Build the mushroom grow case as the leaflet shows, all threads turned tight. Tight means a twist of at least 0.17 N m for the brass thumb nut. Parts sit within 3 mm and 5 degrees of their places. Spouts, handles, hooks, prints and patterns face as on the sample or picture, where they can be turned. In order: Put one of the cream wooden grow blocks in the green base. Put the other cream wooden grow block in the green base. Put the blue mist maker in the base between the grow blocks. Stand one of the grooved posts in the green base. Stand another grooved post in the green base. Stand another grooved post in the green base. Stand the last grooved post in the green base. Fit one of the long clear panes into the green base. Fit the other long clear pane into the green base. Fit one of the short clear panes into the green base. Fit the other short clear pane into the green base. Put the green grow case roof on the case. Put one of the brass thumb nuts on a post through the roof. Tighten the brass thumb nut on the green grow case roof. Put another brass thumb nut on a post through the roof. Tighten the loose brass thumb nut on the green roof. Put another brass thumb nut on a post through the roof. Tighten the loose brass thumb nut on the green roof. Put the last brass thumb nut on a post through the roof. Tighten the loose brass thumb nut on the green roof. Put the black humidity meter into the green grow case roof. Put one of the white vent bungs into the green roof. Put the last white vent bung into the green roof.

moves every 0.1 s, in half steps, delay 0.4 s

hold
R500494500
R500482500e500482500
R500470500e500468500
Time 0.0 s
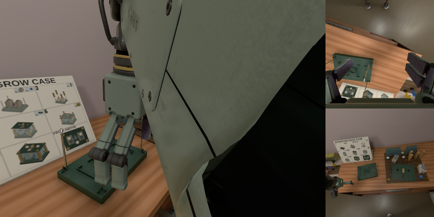C520 R489547308500600500474500403120e524523234

R500468500e500464498
R500480500e500478498
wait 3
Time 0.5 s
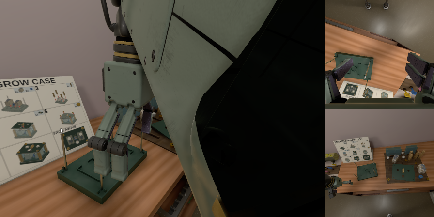C520 R489541308500600500474500403120e524518234

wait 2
B500499500
B501496500
B502491499
B502485498
B503480497
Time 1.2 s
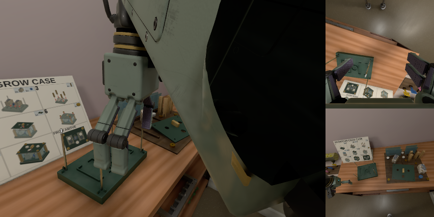C520 R489540308500600500474500403120e524517234

B504475497
B505471497
B506467497
B506465496
B506462495
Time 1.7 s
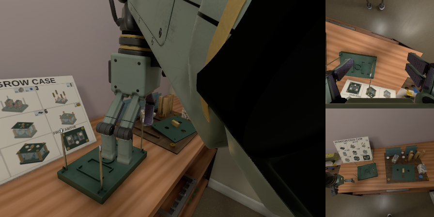C520 R490540316500600500474500404120e525517243

B507460495
B507458495
B507457495
B507456495
B507458495
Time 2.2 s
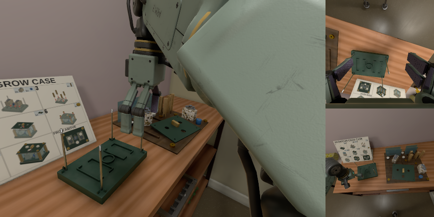C520 R492541335500600500472500404120e526517260

B507459495
B507460496
B506462496
B505467496
B505470496
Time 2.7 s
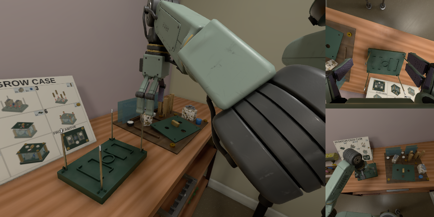C520 R496540363500600500470500404120e528517290

B505473497
B504477497
B503482498
B502488499
B501493499
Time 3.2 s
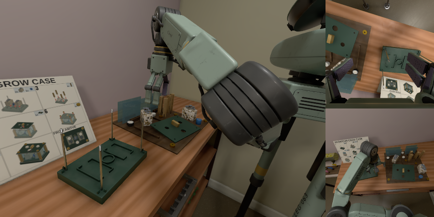C520 R499540384500600500469500405120e530517310

hold
hold
hold
hold
hold
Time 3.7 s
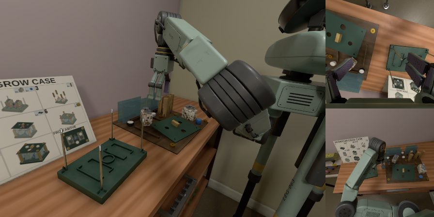C520 R500541393500600500468500405120e531517316

R497492513500498500460
R492484526500494500460
R488488539500486500460
R486496546500476500460
R484506549500462500460
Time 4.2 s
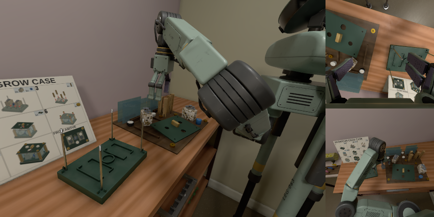C520 R500540392500600500468500405120e531517316

R486514548500452500467
R488520546500446502500e482490531
R488522546500440502500e476500530
R487524544502440500500e472510529
R487526544502440502500e474508530
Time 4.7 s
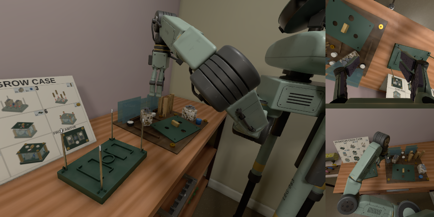C520 R497539403501600500487500401092e527510324

R487526544500442502500e470514531
R487526544500440500500e472510533
R489526543502440500500e470518533
R489528543500440502500e476512532
R489528541500440502500e479510533
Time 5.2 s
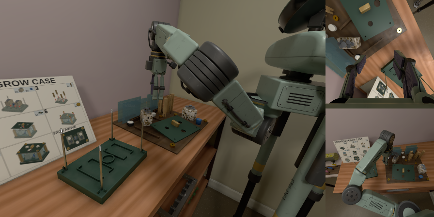C520 R493545415500600500540500408068e521509333

R489526541500438500500e477512534
R489528541502440500500e479510535
R489528543500440500500e477518536
R489528541500440502500e479516535
R489528541500442502500
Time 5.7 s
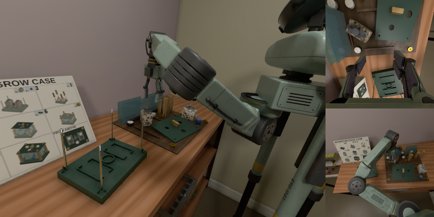C520 R490553428500600500586500449068e513513344

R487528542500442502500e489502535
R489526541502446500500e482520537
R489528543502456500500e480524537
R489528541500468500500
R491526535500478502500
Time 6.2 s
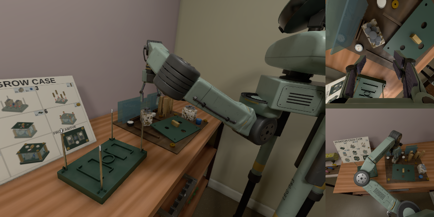C520 R487560438500600499600500497068e508515352

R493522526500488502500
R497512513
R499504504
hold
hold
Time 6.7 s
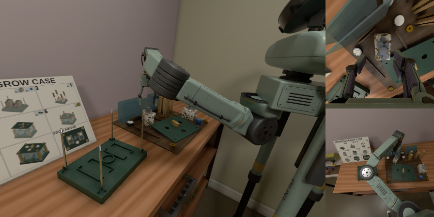C520 R484568449500600500594500533068e504519362

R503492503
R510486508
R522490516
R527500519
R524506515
